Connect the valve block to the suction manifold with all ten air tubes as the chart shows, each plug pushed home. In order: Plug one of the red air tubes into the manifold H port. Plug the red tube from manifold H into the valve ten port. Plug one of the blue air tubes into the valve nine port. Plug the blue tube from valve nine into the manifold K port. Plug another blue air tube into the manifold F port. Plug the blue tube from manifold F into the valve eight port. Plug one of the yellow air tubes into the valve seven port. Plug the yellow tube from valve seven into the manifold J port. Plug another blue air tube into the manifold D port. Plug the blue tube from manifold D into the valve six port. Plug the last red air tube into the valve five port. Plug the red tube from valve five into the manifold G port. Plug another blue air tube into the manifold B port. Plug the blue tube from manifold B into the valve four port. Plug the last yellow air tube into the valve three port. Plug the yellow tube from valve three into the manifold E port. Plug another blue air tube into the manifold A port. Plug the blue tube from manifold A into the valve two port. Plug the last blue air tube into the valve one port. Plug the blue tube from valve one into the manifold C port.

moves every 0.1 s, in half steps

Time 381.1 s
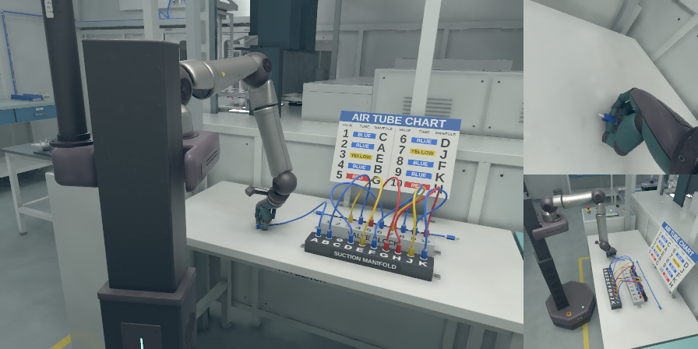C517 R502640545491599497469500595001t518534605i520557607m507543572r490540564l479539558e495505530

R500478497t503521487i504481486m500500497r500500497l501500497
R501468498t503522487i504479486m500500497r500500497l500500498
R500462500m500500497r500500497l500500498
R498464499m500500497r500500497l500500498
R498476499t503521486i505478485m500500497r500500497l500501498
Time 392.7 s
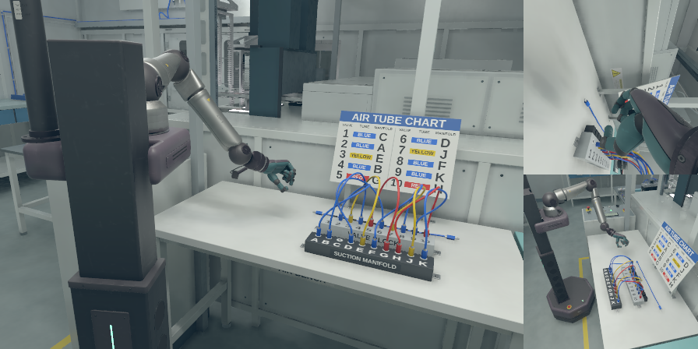C517 R527608563567571478545484588014t517526606i517568608m507543574r490540566l479539560e431504554

hold
hold
hold
hold
hold
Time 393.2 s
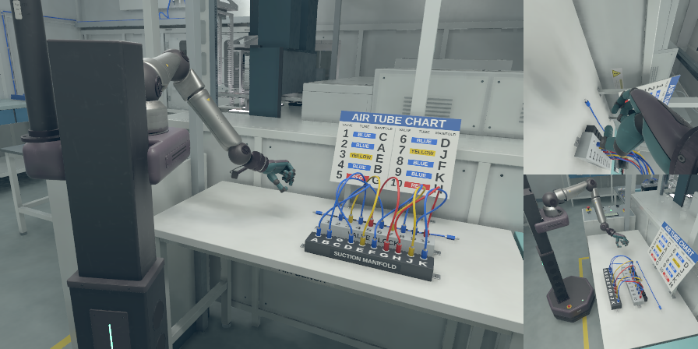C517 R528608563567571478546484588014t517526606i517568608m507543574r490540566l479539560e429504554

hold
hold
hold
R503500497
R508504494499504501500
R525510487495510503500e518508500
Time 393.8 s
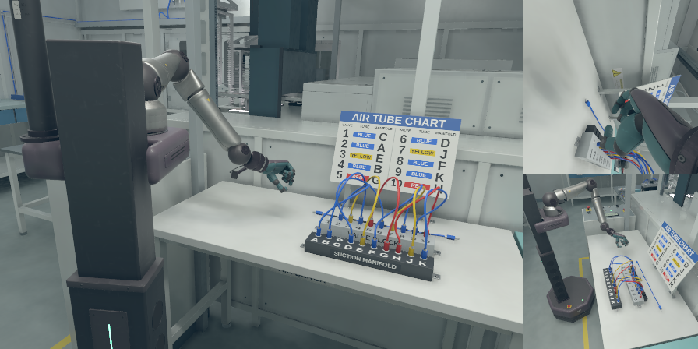C517 R528608562566571477546485587014t517526606i517568608m507543574r490540566l479539560e429504554

R545520476492520506500e535510499
R562534466488528511500e559514496
R570548457486532519500e576520493
R572560457488534529500e588524487
R570568463491532540500e604526479
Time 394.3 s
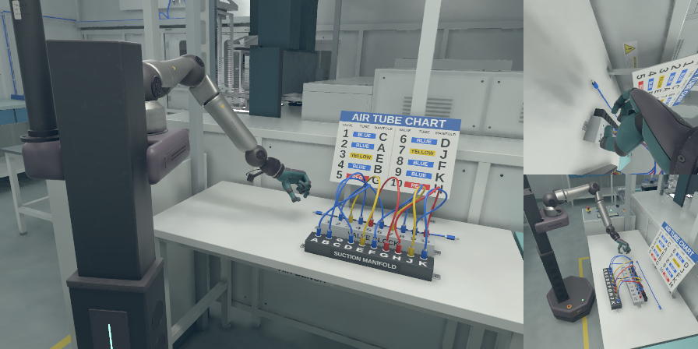C517 R541618554550576458565500576014t517526606i517568608m507543574r490540566l479539560e442507553

R564574476496526550500e612528470
R553574494505516558500e618534463
R545564518516504560500e618532455
R542548540529494558500e617530446
R540526557539484553500
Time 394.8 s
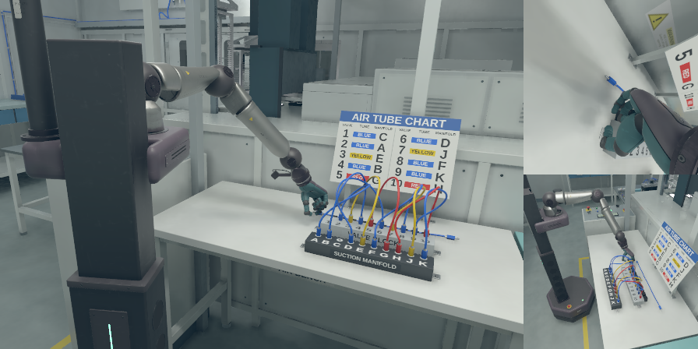C517 R551633556511592462565522572014t517526606i517568608m507543574r490540566l479539560e466515546

R542502567547476544500
R542478567550472534500
R541464560550472522500
R536458550546474514500
R526460537536478508500
